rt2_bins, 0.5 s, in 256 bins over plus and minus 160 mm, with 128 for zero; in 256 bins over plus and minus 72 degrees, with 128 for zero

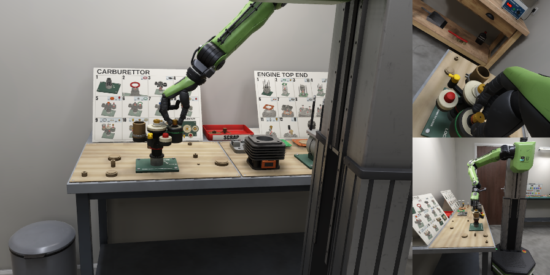R 291 -407 147, 0 -2 -100, 100 -2 0, 13, tips 14 32 125, 24 60 125, 6 60 125, -10 40 66. Base. Camera 220 719 414, -2 -96 -27, -100 1 4

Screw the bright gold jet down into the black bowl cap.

0 128 127 127 130 127 81 255 129 138 124 127 125 127 128 125 127 128 128 125 128 128 128
